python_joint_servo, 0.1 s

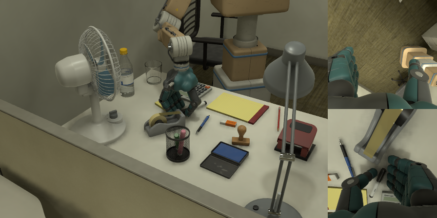R joints 17 35 84 36 -100 135, 491 -444 29, 1 1 -100, -68 -73 -2, 29, tips 0 -29 180, 43 26 184, 14 26 184, -14 26 184, -43 26 184. L joints -58 145 41 -11 81 -132, 467 701 420, 3 0 -100, 0 -100 0, 156, tips 0 97 180, 43 -93 183, 14 -93 183, -14 -93 183, -43 -93 183. Torso joints 535. Camera 1710 -717 815, -84 14 -53, 18 98 -3
right.servo_j([0.305, 0.615, 1.457, 0.623, -1.739, 2.352])
right.gripper.move(0.029)
right.move_thumb(0.000, -0.029, 0.180)
right.move_index(0.043, 0.026, 0.184)
right.move_middle(0.014, 0.026, 0.184)
right.move_ring(-0.014, 0.026, 0.184)
right.move_little(-0.043, 0.026, 0.184)
left.servo_j([-1.011, 2.539, 0.720, -0.186, 1.412, -2.301])
left.gripper.move(0.156)
left.move_thumb(0.000, 0.097, 0.180)
left.move_index(0.043, -0.093, 0.183)
left.move_middle(0.014, -0.093, 0.183)
left.move_ring(-0.014, -0.093, 0.183)
left.move_little(-0.043, -0.093, 0.183)
torso.move(0.535)

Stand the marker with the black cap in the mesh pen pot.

right.servo_j([0.308, 0.612, 1.441, 0.619, -1.728, 2.318])
right.move_thumb(0.000, -0.028, 0.180)
